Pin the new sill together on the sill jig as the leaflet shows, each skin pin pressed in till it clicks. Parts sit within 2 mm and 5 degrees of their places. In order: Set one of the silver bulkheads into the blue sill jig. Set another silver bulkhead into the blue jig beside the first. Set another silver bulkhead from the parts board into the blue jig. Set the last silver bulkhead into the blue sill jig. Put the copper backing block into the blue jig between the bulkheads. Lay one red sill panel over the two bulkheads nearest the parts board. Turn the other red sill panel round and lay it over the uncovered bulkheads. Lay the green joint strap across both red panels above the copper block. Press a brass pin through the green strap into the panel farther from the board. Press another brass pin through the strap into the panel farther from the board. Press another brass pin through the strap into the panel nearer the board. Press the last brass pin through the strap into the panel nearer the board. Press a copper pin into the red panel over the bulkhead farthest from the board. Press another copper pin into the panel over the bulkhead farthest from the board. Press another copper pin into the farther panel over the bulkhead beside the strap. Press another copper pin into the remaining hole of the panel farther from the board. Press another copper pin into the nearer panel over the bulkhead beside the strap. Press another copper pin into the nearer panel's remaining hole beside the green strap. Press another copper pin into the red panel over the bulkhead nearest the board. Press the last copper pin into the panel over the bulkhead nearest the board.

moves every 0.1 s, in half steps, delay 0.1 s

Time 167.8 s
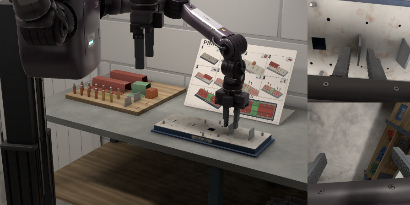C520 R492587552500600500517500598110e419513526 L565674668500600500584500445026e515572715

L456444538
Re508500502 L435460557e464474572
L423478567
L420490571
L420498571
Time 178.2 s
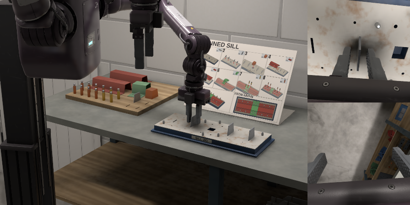C520 R492587552500600500517500598110e420513527 L534681687500600500584500446026e498574740

hold
hold
L498476499
L496452501
L488436511
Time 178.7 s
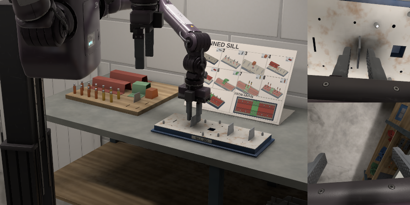C520 R492587552500600500517500598110e420513527 L534676688500600500584500446026e496573742

L479434525
L463446549
L447464571
L438482585
L437492589500502500500
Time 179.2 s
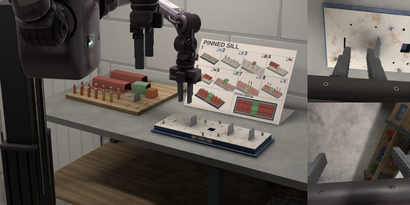C520 R492587552500600500517500598110e420513527 L523664702501600500584499446026e477570755

L437500589
L436506586
L436508586e389512516
L437506584e392510509
L437506584499502502500e399502501
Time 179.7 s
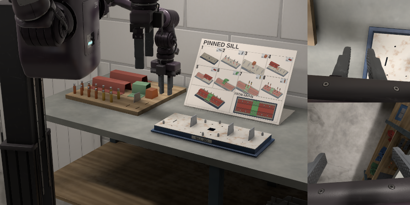C520 R492587552500600500517500598110e420513527 L505665727501600499583499445026e445572762

L435508588e409484495
L437508589e420470488
L438506587503502499500e427474485
L439510583e430486481
L441514577
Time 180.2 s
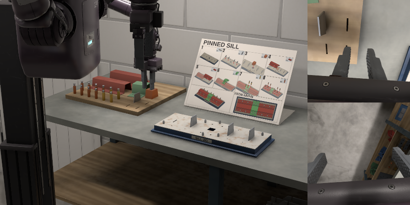C520 R492587552500600500517500598110e420513527 L487668751500600500583500444026e421567758

L452516564
L464516547
L478518529
L487518515
L494510506
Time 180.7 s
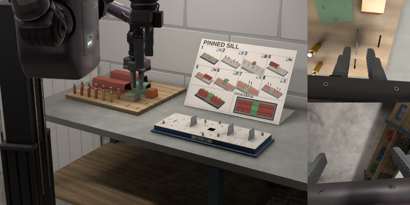C520 R492587552500600500517500598110e420513527 L479673763500600500583500444026e416565756

hold
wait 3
L499498497
L499498496
hold
hold
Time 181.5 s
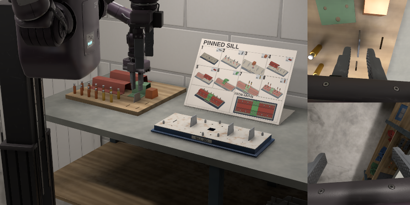C520 R492587552500600500517500598110e420513527 L479674763500600500583500444026e416565756

hold
L496512499
L498526499500498500500
L500536500e515516507
L498540499
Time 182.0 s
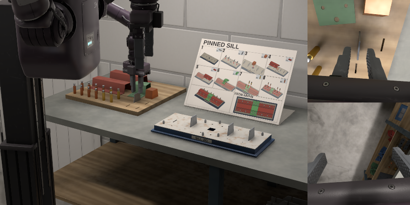C520 R492587552500600500517500598110e420513527 L479679763500600500583500444026e418567757

L498530499
L498516499
hold
L497500497
L497498497500498500474
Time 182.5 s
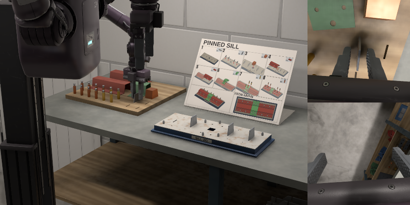C520 R492587552500600500517500598110e420513527 L479684763500600500583500444026e420568758

hold
hold
hold
hold
L498498499
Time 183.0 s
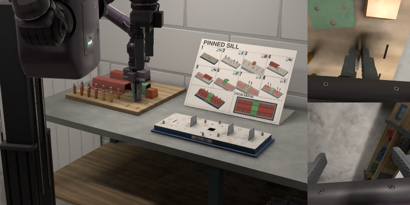C520 R492587552500600500517500598110e420513527 L479684763500600500584500445002e420568758

hold
hold
L499484497
L499468497
L504458489
L510454476
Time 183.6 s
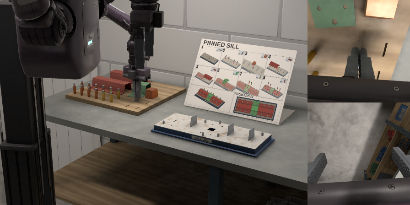C520 R492587552500600500517500598110e420513527 L479679762500600500584500445002e418567757

L525462449e508504502
L539474425e528516511
L550484413
L551492407
L551496403
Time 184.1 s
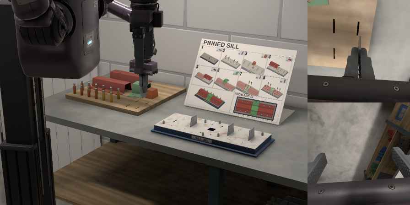C520 R492587552500600500517500598110e420512527 L489672745500600500584500445002e428569760

L551494403
L550496405e599514507
L553496404
L552498406
L550500405
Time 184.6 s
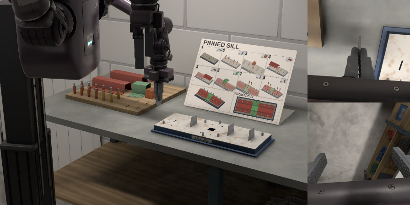C520 R492587552500600500518500598110e420513527 L505671719500600500583500445002e457571761

L544504416498498499500
L538508430
L525510449
L515512467
L508514482
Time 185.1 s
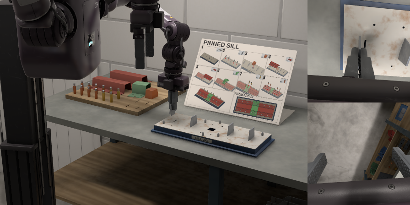C520 R493587552500600500517500598110e420513527 L516674700500600500584500446002e478573754

L502512492
L501508498
L498502499
hold
hold
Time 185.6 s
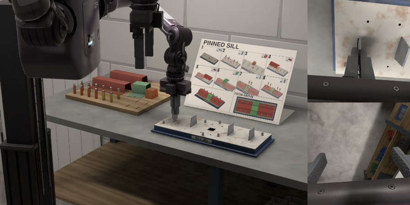C520 R492587552500600500517500598110e420513527 L517676698500600499584499446002e480573753

hold
hold
L497498501
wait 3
L498502499
L498506499
